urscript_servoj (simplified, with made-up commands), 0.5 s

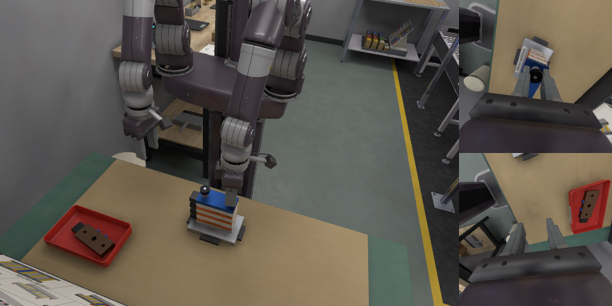R joints -14 14 30 104 0 33 111, 399 -108 228, -1 -1 -100, 99 -12 -1, 44. L joints -6 26 29 101 0 25 -73, 424 154 166, 0 0 -100, 98 21 0, 25. Torso joints 842. Base. Camera 926 283 784, -72 -21 -66, -32 94 6
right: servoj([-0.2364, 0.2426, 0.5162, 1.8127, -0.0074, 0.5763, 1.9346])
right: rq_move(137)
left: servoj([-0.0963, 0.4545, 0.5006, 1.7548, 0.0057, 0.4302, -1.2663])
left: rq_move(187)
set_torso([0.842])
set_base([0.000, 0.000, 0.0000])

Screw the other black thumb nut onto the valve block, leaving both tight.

right: servoj([-0.2356, 0.2421, 0.5164, 1.8132, -0.0070, 0.5758, 1.9334])
left: servoj([-0.0995, 0.4502, 0.5066, 1.7542, -0.0023, 0.4227, -2.4560])
left: rq_move(254)
set_base([0.000, 0.000, -0.0001])
